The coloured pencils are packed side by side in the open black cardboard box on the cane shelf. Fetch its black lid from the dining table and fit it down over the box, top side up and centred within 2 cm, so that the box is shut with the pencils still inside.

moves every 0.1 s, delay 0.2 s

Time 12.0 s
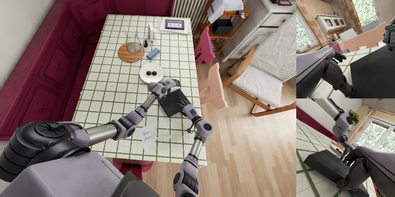C569 R559687305472580553463440570057t514509625i524580626m505581626r486581622l465581609e543650199 L552693346544590505426540446096t512511623i526395624m505394625r484394622l460398603e469645265 E537569

R498480501514500508500t501507500 L500505498t508502500
R498481503514500508500t501508500 L500505498
R496483505514500508500t501510500 Lt507501500
R494484507515500508500t501512500 L499505497t507501500
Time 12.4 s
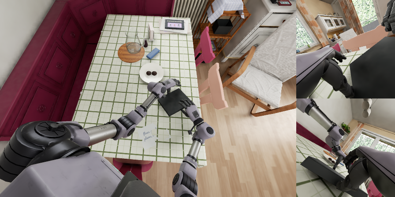C569 R559678305465565568470424557059t514507625i524580626m505581626r486581622l465581609e541650199 L552693346544590505426540446096t514512623i526395624m505394625r484394622l460398603e469645266 E537569

R493485509515500508500t502514499
R492485511515500508500t503516499 L499505498
R491486511516499509500t504515499
R490489511516499509500t504510500 L500505497t509500500
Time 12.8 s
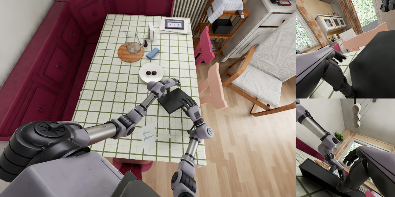C569 R559671307459547578478412541056t513510624i524580626m505581626r486581622l465581609e540650202 L552693347544590505425540447096t513512623i526395624m505394625r484394622l460398603e468645267 E537569

R491491511515500508500 L499505498
R494494506509500505500t500495502 Lt508500500
Rt498492501 Lt504500500
Rt498492501 Lt502500500
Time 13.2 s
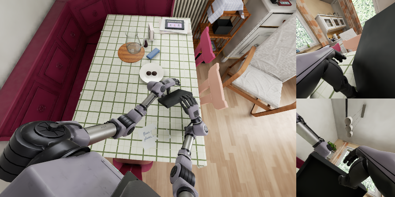C569 R556665312455525586488403522043t517523623i524580626m505581626r486581622l465581609e539647210 L551693348544590505425539446096t519513623i526395624m505394625r484394622l460398603e468645267 E537569

Rt499494500 Lt501500500
Lt500499501
Lt499499501
Lt499499500
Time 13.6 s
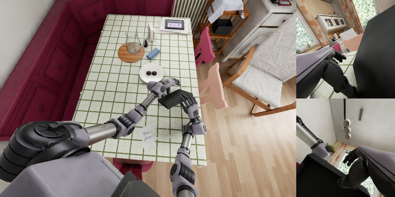C569 R555665312455524586489403522052t515514625i524580626m505581626r486581622l465581609e539647210 L551693348544590505426539446096t520513623i526395624m505394625r484394622l460398603e468645267 E537569

Lt498499500
Lt498499500
Lt497499500
hold
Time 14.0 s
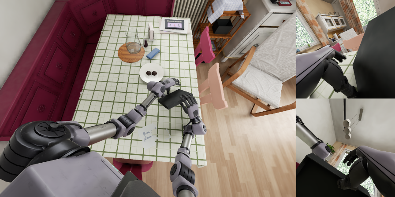C569 R556665312455525586489403522053t515513624i524580626m505581626r486581622l465581609e539647210 L552693347544590505426539446096t518513623i526395624m505394625r484394622l460398603e468645267 E537569

Lt497499500
Lt497498500
hold
R500501499t500502500i500498500m500498500r500498500l501497500 L498504498t496498500
R500503499t500505500i500495500m500494500r500495500l501494500 L496501500t496497500
R500506499499500499500 L493498503t496497500
R499507500498500499500t500505500i500495500m500494500r500495500l501494500 L490494505t497496501
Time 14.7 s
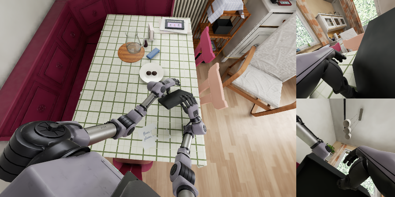C569 R556665311455525586489403522049t515514624i523579626m505579626r486579622l465578609e539647210 L551693347544590504426539445096t516511623i526395624m505394625r484394622l460398603e468645266 E537569

R499507501497500499500t500504500i499495500m500494500r500495500l501494500 L490491506t500498501
R499507501t500504500i499495500m500494500r500495500l501495500 L491490505t502501501
R500507500498500499500t500504500i499494500m500494500r500495500l501495500 L491491503t502503500
R499507500498500498500t500504500i499494500m500494500r500495500l501495500 L491491502t501504500
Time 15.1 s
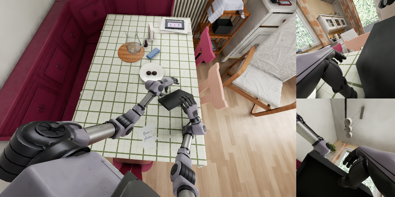C569 R555668311455528585487404525037t515520624i523572626m505571626r487572622l467571609e540647210 L547690349545589505426540446096t514509623i526395624m505394625r484394622l460398603e465646267 E537569

R499507500497500498500t500505500i499494500m500494500r500495500l501495500 L490490502
R499507500t500505500i499494500m500494500r500495500l501495500 L490488501
R499507500498501499500t500505500i499494500m500494500r500495500l501496500 L490488500
R499507500498501499500t500505500i499494500m500494500r500495500l501496500 L490488498
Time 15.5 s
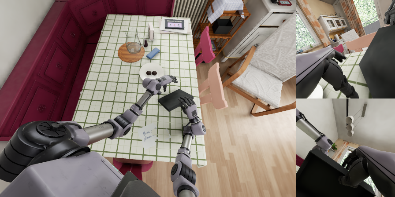C569 R555671311456531584485405528025t515525625i522565626m505563626r487566622l468565609e540647210 L543686350545589505426540446096t515513623i526395624m505394625r484394622l460398603e462648266 E537569

R499507500498500499500t500505500i499494500m500494500r500495500l501496500 L490487496
R500507500498500499500t500505500i499494500m500494500r500495500l501496500 L490486496
R500506500498500499500t500505500i499494500m500494500r500495500l501496500 L490486496
R500504500498500499500t500506500i499493500m500494500r500494500l501495500 L489486495
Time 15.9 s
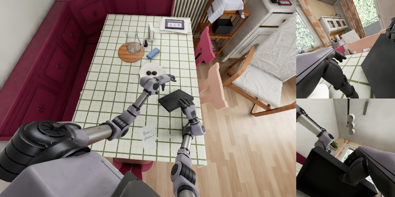C569 R555674311457534583484406530012t515530625i521558626m505556626r488560622l469560609e540647210 L539680348545589505426540446096t515513623i526395624m505394625r484394622l460398603e459649264 E537569

R500501500t500506499m500496499r500494500l501495500 L489485494
R500495500t500506500r501494500l501495500 L489485494
R500489499t500507498i500494498m500497498r501494500l501494500 L490484495
R501482498t502520492i499487494m500494497r501493500l500499500 L489485494
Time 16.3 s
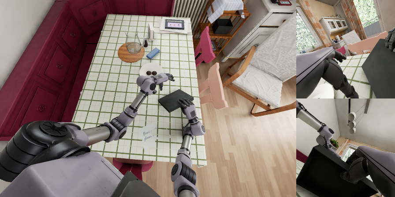C569 R555675311457536583483407532003t515534625i521552626m505551626r489553622l470555609e540647210 L534674346545589505426540446096t515512623i526395624m505394625r484394622l460398603e455650262 E537569

R502478496t504532485i498481491m500491496l500498499 L489485494
R503472494t504534483i499482491m500491496r500494497l500497499 L489485494
R504467493i498481491m500491495r501493496l500498499 L490485495
R504465492 L489485495
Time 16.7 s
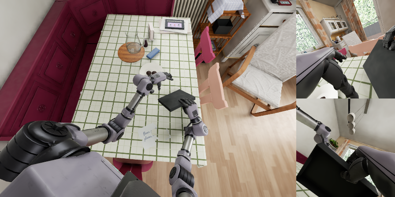C569 R555666310457536583483407532000t516537624i521550625m505549625r489549623l471552609e538649205 L530668344545589505426540446096t515512623i526395624m505394625r484394622l460398603e452651260 E537569

R504468492r500495497 L490486495
R502479495l499500500 L494491496
hold
hold
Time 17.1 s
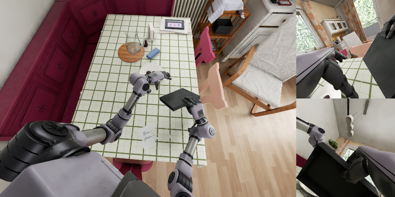C569 R557653307457537583483407532000t516538624i521550625m505549625r489549622l471551609e537651200 L526662342545589505426540446096t515512623i526395624m505394625r484394622l460398603e449652259 E537569

hold
hold
hold
R501500501
hold
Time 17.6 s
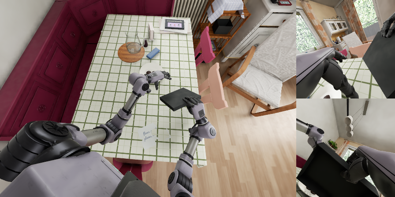C569 R557653307457536583483407532000t516538624i521550625m505549625r489549622l471552609e536651200 L526662342545589505426540446096t515512623i526395624m505394625r484394622l460398603e449652259 E537569

hold
R500500500
hold
R501499498500501500500 L501499503
R506497485501508500500 L509495516501499500500
R511496471502515499500 L517491529502499500500
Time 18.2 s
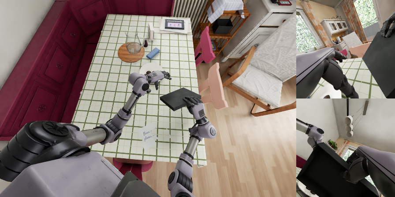C569 R557653307457536583483407532000t516538624i521550625m505549625r489549622l471552609e537651200 L526662342545589505426540446096t515512623i526395624m505394625r484394622l460398603e449652260 E537569

R513495462502519499500 L521487536503499500500
R513494462503520499500 L521484537504499500500
R513494464503519499500 L520482537504498500500
R513495465503519499500m500492496l499500500 L520480537503498500500
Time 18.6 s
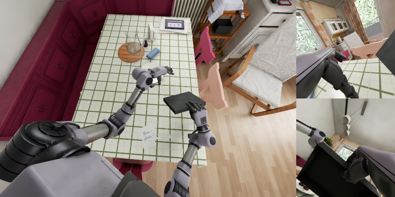C569 R562651295476535591489406533000t516538624i521550625m505549625r489549622l471552609e528654183 L533658354545589508427542446096t515512623i526395624m505394625r484394622l460398603e457647272 E537569

R514495465503519499500 L520478535503498500500
R513495465503520499500 L518476535503498500500
R513494465502520499500 L517474534503498499500
R513494465502520499500 L516473533504498499500
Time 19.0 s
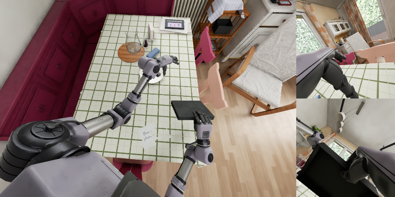C569 R569648280503532595497405532000t516538624i521550625m505549625r489549622l471552609e518653168 L541649369545589512428544446096t515512623i526395624m505394625r484394622l460398603e465639285 E537569

R514495465503520499500 L516471532504498500500
R514495465503520499500 L515470531503497500500
R514495466502520499500 L513467531503497499500
R514495466502520499500 L512467529504498500500
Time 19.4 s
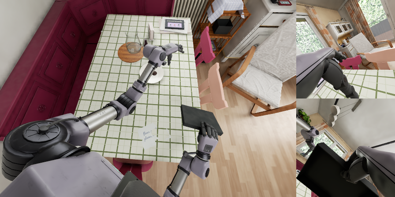C569 R576646265530528591504404529000t516538624i521550625m505549625r489549622l471552609e506649157 L548638383545588517430547446096t515512623i526395624m505394625r484394622l460398603e473628296 E537569

R514495466503520499500 L510466527504498500500
R514494466503520499500 L510463526503498499500
R514494467502521499500 L508462525503497499500
R514495467502521498500 L507461523503497500500
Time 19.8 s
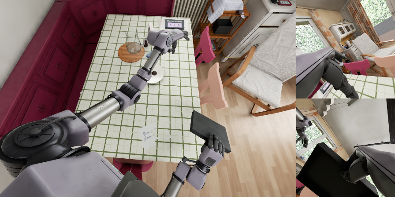C569 R583643250554525580511403523000t516538624i521550625m505549625r489549622l471552609e497644152 L552624396545586522432550446096t515512623i526395624m505394625r484394622l460398603e478614305 E537569

R515495466502521498500 L506460522503498500500
R516494467502520499500t503531484 L505460520503498499500
R516494467502521499500 L504458519503498499500
R515495467502521499500 L503459517503498499500
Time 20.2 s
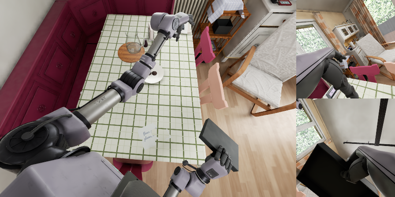C569 R590641235575522563514402517000t516538624i521550625m505549625r489549622l471552609e491640147 L555607405545585527434552446096t515512623i526395624m505394625r484394622l460398603e482598312 E537569

R515495466502521499500 L501457516503498499500
R515494467502520499500 L500457514503497499500
R516494467502520499500 L499456512503497499500
R516496469501520499500 L498459510
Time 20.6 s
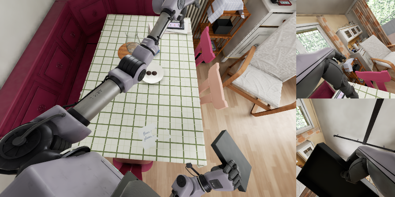C569 R596638220590519540517402509000t515538623i521550625m505549625r489549622l471552609e494638140 L556589413545583532436555447096t515512623i526395624m505394625r484394622l460398603e484582316 E537569

R510498479500514500500 L498473506502499500500
L499490502501499500500
hold
hold
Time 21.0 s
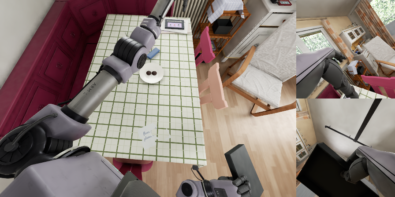C569 R602636209596518520517402504000t515538623i521550625m505549625r489549622l471552609e499637136 L556576416545582535438557447096t515512623i526395624m505394625r484394622l460398603e485571317 E537569

hold
R501500500
E493499
E474497
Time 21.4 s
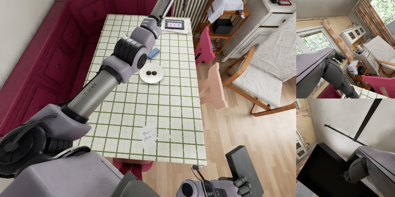C569 R602636209596518519517402504000t515538623i521550625m505549625r489549622l471552609e499637136 L556576416545582535438557446096t515512623i526395624m505394625r484394622l460398603e485571317 E537569

E444494
Rt503531485m500493496r500494497 E410490
E380486
E359483
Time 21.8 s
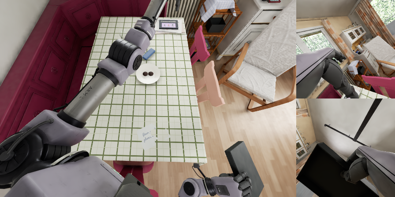C568 R604637222593518532517402506000t515538623i521550625m505549625r489549622l471552609e512637136 L532576422540582541445557439096t515512623i526395624m505394625r484394622l460398603e474571314 E529568

E347482
E346482
E357484
E378486
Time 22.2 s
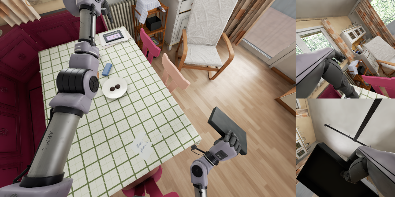C564 R594638282560518578511402514000t515538623i521550625m505549625r489549622l471552609e565638159 L423577407511582556489557419096t515512623i526395624m505394625r484394622l460398603e435572286 E495564

E407489
E442493
hold
hold
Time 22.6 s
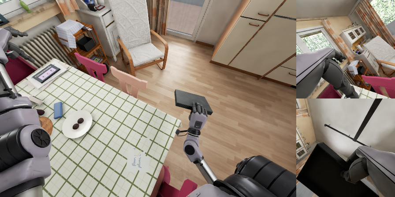C561 R560639321514518597502402518000t515538623i521550625m505549625r489549622l471552609e594639199 L349578348482582554529557423096t515512623i526395624m505394625r484394622l460398603e419573247 E466561

hold
hold
hold
hold
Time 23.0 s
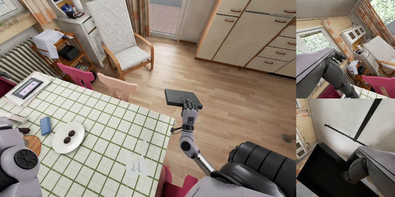C560 R554639324508518598501402518000t515538623i521550625m505549625r489549622l471552609e596640205 L342578338479582553534557425096t515512623i526395624m505394625r484394622l460398603e418573242 E463560

hold
B501499501
Rm500493497r501493496 B503496502
B506494504
B508491506
B510488509
B512486510
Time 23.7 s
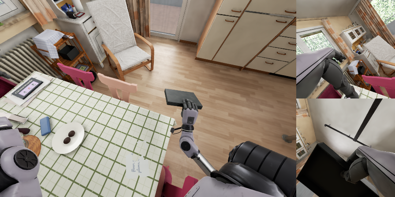C560 R554639324508518598501402518000t515538623i521550625m505549625r489548621l471552609e596639206 L342578338479582553534557425096t515512623i526395624m505394625r484394622l460398603e418573243 E463560

L500500500 B515483512
B518481514
B520478516
B522476518
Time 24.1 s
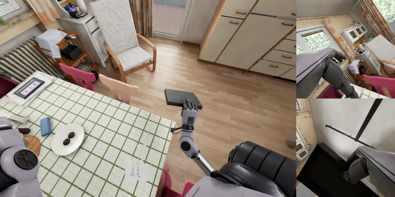C560 R554639324508518598501402518000t515538623i521550625m505549625r489548621l471552609e596640207 L342578338479582553534557425096t515512623i526395624m505394625r484394622l460398603e418573243 E463560

B524473519
B527471521
B529469522
B531466525
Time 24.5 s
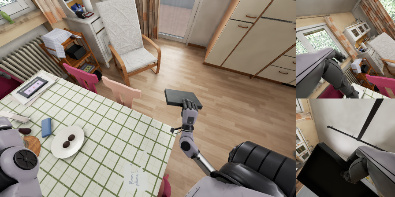C560 R554639324508518598501402518000t515538623i521550625m505549625r489548621l471552609e596640208 L342578338479582553534557425096t515512623i526395624m505394625r484394622l460398603e418573243 E463560

B532465526
B535463527
B537461528
B539458530
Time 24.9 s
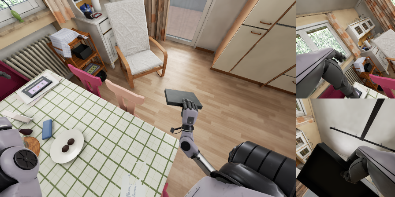C560 R554639324508518598501402518000t515538623i521550625m505549625r489548621l471552609e596640208 L342578338479582553534557425096t515512623i526395624m505394625r484394622l460398603e418573244 E463560

B540457532
B542455533
B544453534
B544453535
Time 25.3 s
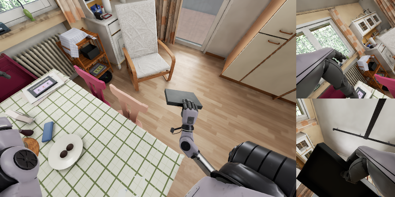C560 R554639324508518598501402518000t515538623i521550625m505549625r489548621l471552609e596640209 L342578338479582553534557425096t515512623i526395624m505394625r484394622l460398603e418573244 E463560

B546451536
B548450537
B549448538
B549448538
